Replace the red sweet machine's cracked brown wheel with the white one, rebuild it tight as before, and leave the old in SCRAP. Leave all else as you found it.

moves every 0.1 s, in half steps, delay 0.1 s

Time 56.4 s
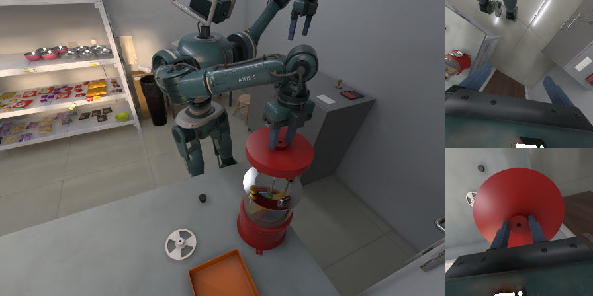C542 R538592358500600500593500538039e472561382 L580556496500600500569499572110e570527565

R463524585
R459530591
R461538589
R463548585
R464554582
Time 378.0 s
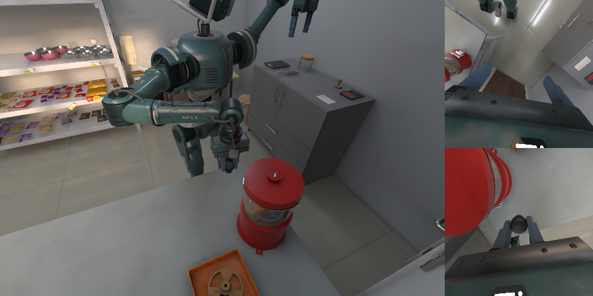C542 R507627370501600500405501468032e432575375 L580553495501600500569499572110e570525565

R557418475500478500500
R562428470500478500500
R572438467500478500500
R577450464498478500500
R574468466498480500500
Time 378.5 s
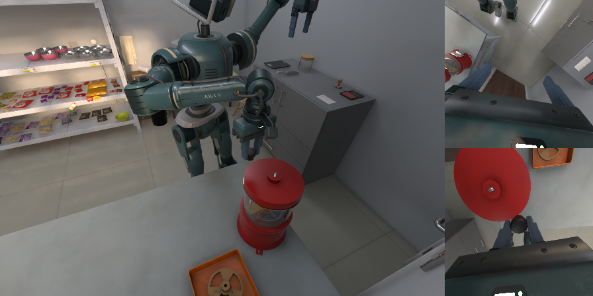C542 R523606362500600500415500448032e451566376 L580553495500600500569499572110e570526564

R562488470498486500500
R547516475498488498500
R533542481498488498500
R522554486500488500500e519518503
R513548494500488500500
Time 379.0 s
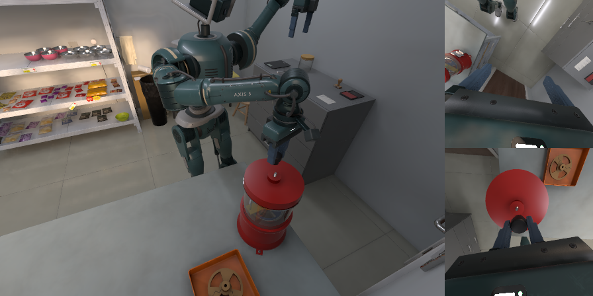C542 R538605355500600499424500435032e469566380 L580553495500600500569499572110e570526564

R504528497
hold
hold
R500500500
hold
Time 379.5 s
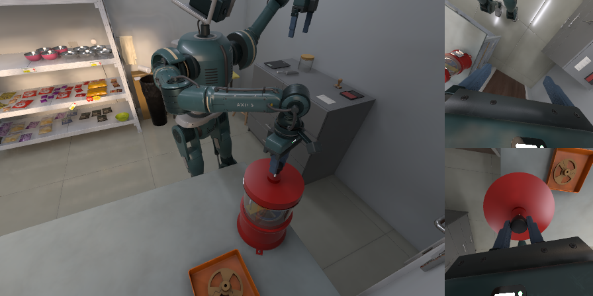C542 R540612354500600499427500431032e470568379 L580553495500600500569499572110e570526564

R502504500
R502510500
R500510500
R500508500
R500506500
R500506500
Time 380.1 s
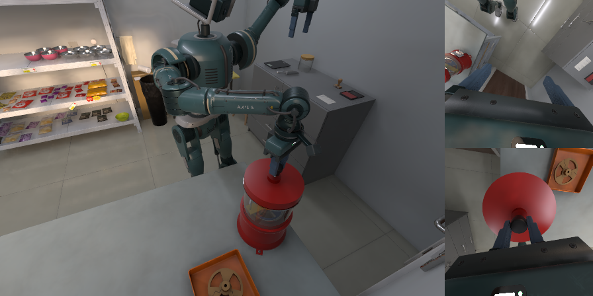C542 R540614354500600499427500431032e470569379 L580553495500600500569499572110e570526564

R500508500
R500508500
hold
hold
R500500500502506500500
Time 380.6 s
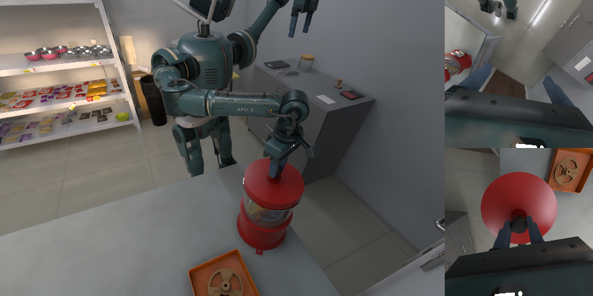C542 R540615354500600499427499431032e470569379 L580553495500600500569499572110e570526564

R500502500500540500500
R500502500500576498500
R500504500502590498500
R502504500500592498500
R502504500500594498500
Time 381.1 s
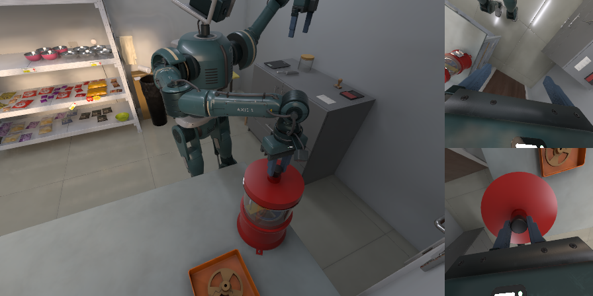C542 R540615354500600499404499472032e470570379 L580553495500600500569499572110e570526564

R502504500500594498500
R502504500500594498500
R502504500500594498500
R502502500500594498500
R502502500499594496500
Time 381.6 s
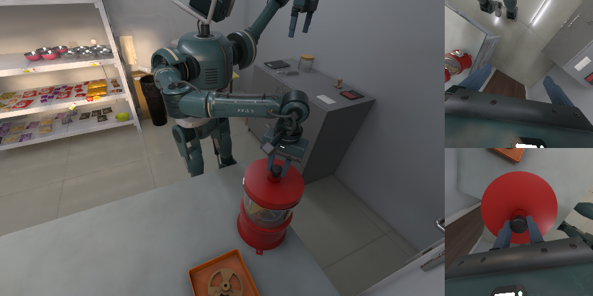C542 R540615354499600500418499557032e471571379 L580553496500600500569499572110e570526564

R502502500499594496500
R502502500498594498500
R502504500498592498500
R504504499498594498500
R504504499498594498500
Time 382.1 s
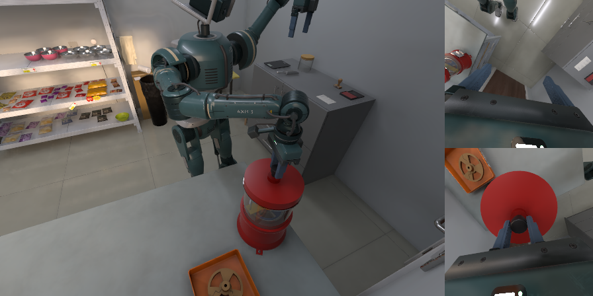C542 R540616354500600500493500600032e471572379 L580553495500600500569499572110e570526564

R502504500498592498500
R502502500498594498500
R502504500498594500500
R502504498498592500500
R502504498498594500500
